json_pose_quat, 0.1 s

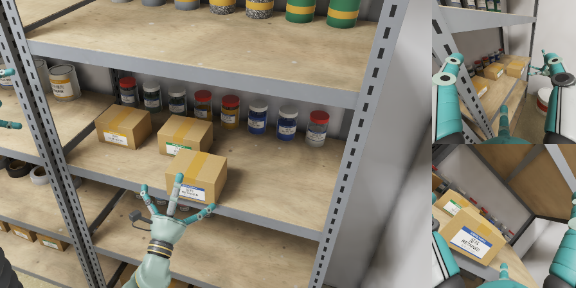R 468 -451 122, 90 6 44, -6 -97 25, 142, tips 0 -109 127, 95 55 129, -95 55 129. L 435 5 303, 51 -86 -7, -76 -49 42, 142, tips 0 82 147, 71 -41 147, -71 -41 147. Camera -149 -773 780, 75 27 -60, 34 -94 0
{"right": {"position": [0.468, -0.451, 0.122], "rotation": [0.093, 0.522, 0.091, 0.843], "gripper": 0.142, "thumb": [0.000, -0.109, 0.127], "index": [0.095, 0.055, 0.129], "middle": [-0.095, 0.055, 0.129]}, "left": {"position": [0.435, 0.005, 0.303], "rotation": [0.457, 0.699, -0.216, 0.505], "gripper": 0.142, "thumb": [0.000, 0.082, 0.147], "index": [0.071, -0.041, 0.147], "middle": [-0.071, -0.041, 0.147]}}

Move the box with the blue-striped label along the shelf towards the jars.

{"right": {"position": [0.493, -0.449, 0.089], "rotation": [0.150, 0.637, 0.154, 0.740]}, "left": {"rotation": [0.457, 0.699, -0.216, 0.506]}}
